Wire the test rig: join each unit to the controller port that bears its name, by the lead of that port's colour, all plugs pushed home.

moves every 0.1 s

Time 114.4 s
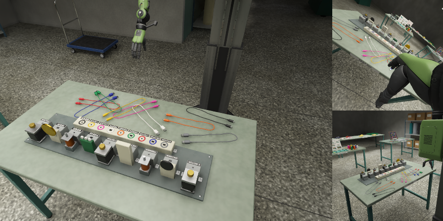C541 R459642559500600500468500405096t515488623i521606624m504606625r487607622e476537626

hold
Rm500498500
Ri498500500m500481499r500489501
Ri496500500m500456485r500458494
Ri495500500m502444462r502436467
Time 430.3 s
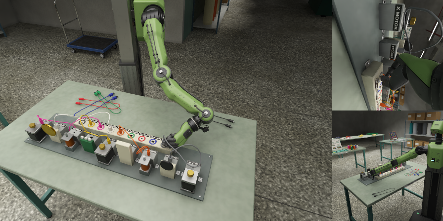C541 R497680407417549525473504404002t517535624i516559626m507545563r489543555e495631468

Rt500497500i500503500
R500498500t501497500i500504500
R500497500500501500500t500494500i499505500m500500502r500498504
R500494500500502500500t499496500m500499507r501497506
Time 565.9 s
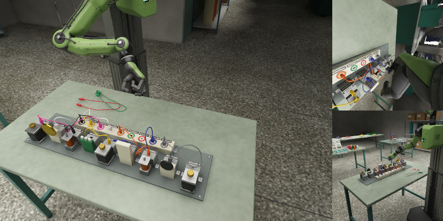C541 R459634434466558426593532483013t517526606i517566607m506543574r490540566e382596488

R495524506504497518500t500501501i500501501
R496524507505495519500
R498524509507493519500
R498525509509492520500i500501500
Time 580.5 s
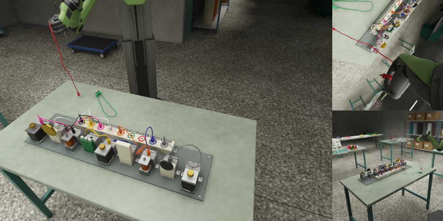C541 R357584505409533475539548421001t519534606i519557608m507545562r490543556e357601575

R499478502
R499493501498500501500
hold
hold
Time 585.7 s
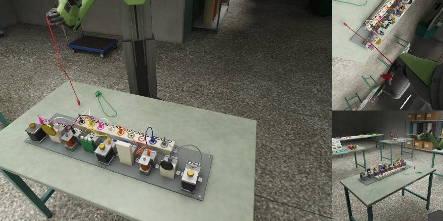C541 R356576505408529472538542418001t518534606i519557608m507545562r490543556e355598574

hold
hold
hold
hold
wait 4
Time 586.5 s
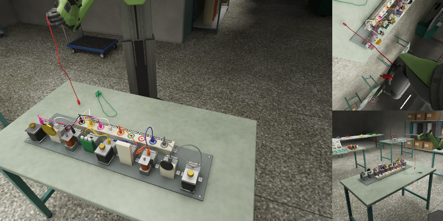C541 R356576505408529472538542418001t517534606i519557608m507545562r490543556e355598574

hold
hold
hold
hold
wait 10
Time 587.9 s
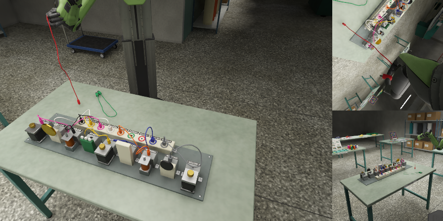C541 R356576505408529472538542418001t517534606i519557608m507545562r490543556e355598574

hold
hold
hold
hold
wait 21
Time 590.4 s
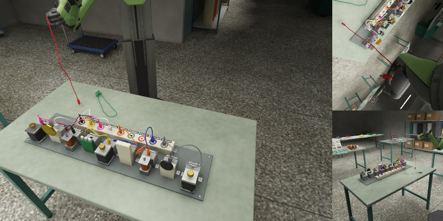C541 R356576505408529472538542418001t517534606i519557608m507545562r490543556e355598574

hold
hold
hold
hold
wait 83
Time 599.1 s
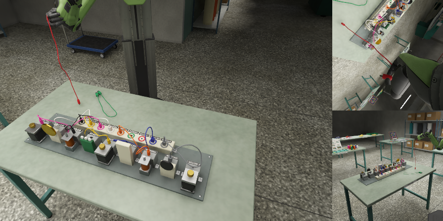C541 R356576505408529472538542418001t517534606i519557608m507545562r490543556e355598574

R510499496495497497500
R522497492490493494500
R532496489485490491500
R538495488482488489500t502515492i503485491
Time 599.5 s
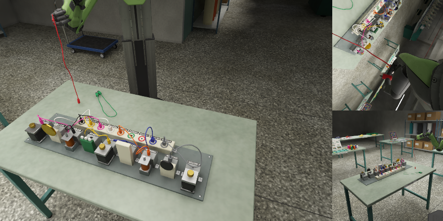C541 R367575501415532457551523417001t517534606i519557608m507545562r490543556e358601575

R540495488482488487500t502513494i503487493
R540495488483488485500t502514492i503485491
R539496488483488484500t502516492i503484490
R539496488484488483500t502517491i504483489
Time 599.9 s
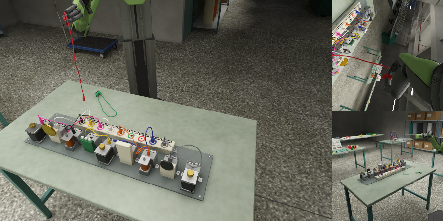C541 R384573495433535435566489426001t517534606i519557608m507545562r490543556e365608578

R538496488485488482500
R536497489485488482500
R535497490486489481500
R533497490487489480500
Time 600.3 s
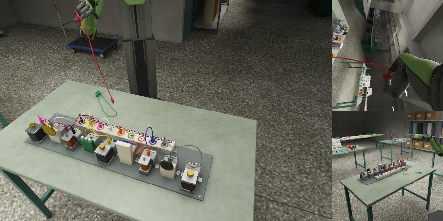C541 R400571489455535418569456443001t517534606i518556608m507545562r490543556e374615582

R532496490487490479500t502515492i503485491
R530497492488491480500t502516491i503484490
R524498494490492483500t502514492i503485491
R518498496493494486500t502510495i502489494
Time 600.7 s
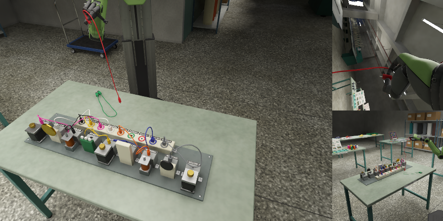C541 R413570485475531408559430460001t517534606i519557608m507545562r490543556e385621586

R509499498496497492500t501508496i501491495
hold
hold
R500500501500500500500
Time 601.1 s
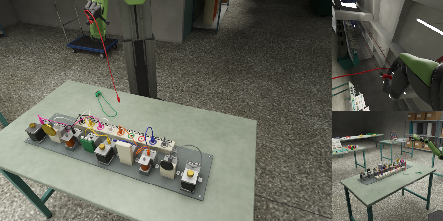C541 R414569485478530407557426463002t517534606i519557609m507545562r490543556e388621587

hold
B500500501
R500500500 B503500506
B507500517
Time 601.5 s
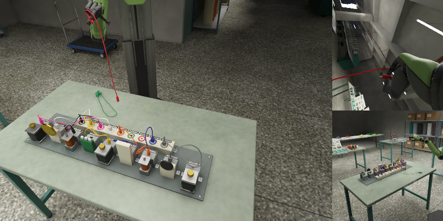C541 R416569485480530407557426464002t517534606i519557609m507545562r490543556e388622586

B512500530
R502501497 B517501543
R503501497 B521501553
B524501560
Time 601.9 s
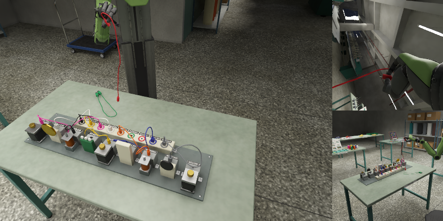C541 R435569475491530405561426471002t517534606i519557609m507545562r490543556e397622573

R502500500 B527502567
B529502573
R502500500 B530502575
B530502575
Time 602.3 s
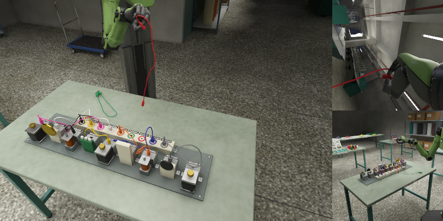C541 R480570464514530406566426486002t517534606i519557609m507545562r490543556e416622553

B529502574
B528502571
B526502566
B524502559
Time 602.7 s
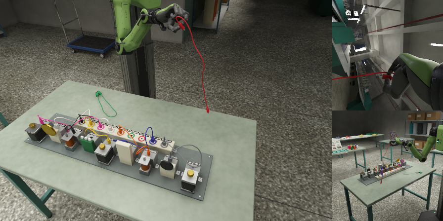C541 R519570464533530411568426500002t517534606i519557609m507545562r490543556e438622536

B520501549
B516501538
R497499501 B511501528
B506501516
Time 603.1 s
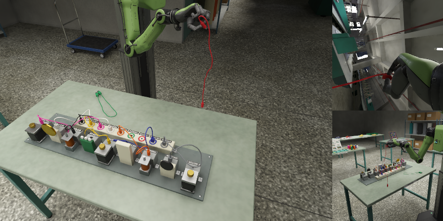C541 R539570466543530415567426507002t517534606i519557609m507545562r490543556e452622529

R497499501
hold
hold
hold
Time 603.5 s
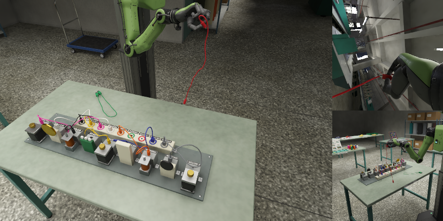C541 R538569467543530415567426508002t517534606i519557609m507545562r490543556e453622528

hold
B500500500
R496506497498500503500
R489517491494501509500
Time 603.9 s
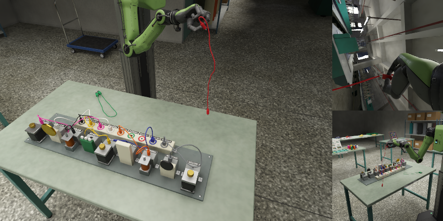C541 R537571466542530414570429509002t517534606i519557609m507545562r490543556e451621528

R481529483490502515500
R475539478488501520500
R472544475487501522500
R471545474488500523500
